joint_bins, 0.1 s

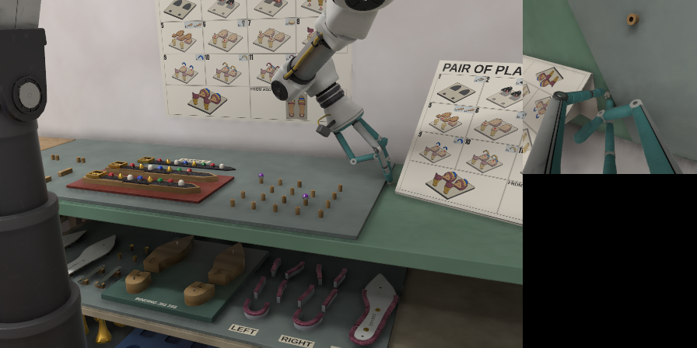R joints 63 40 -101 78 46 -82 17, 608 -427 18, 8 -56 -83, 79 54 -28, 37, tips 0 -18 200, -38 -22 123, -12 7 200. Torso joints 511. Base. Camera -456 -575 361, 88 37 -30, 38 -93 -3

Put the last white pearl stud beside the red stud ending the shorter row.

128 128 128 127 128 129 128 55 128 128 128 128 128 128 128 128 128 128 128 128 128
